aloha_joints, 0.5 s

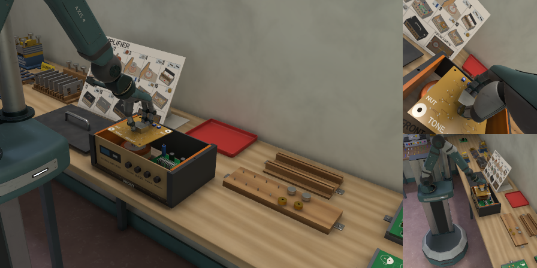R joints -88 21 130 -8 -1, 60 473 154, 1 0 -100, 1 100 0, 25, tips 15 27 124, 22 67 125, 5 68 125. Torso joints 649. Base. Camera 882 -252 722, -55 68 -48, 76 65 5
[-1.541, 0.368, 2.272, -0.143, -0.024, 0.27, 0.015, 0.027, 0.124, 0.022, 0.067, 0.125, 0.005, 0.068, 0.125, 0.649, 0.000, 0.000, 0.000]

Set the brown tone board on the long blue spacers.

[-1.544, 0.367, 2.271, -0.141, -0.022, 0.11, 0.016, 0.039, 0.122, 0.021, 0.060, 0.123, 0.005, 0.063, 0.124, 0.649, 0.119, 0.004, 0.074]
